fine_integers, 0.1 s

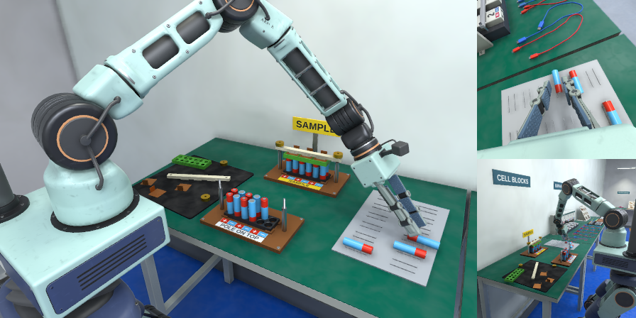R 511 -430 831, -2 -64 -77, -100 4 0, 29. Base. Camera -180 -523 1300, 68 59 -44, 63 -78 -6
51102,-42982,83148,17801,-18452,6504,2856,0,0,0

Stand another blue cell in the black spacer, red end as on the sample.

51101,-42982,82449,17799,-18456,6498,2854,-1,21,0
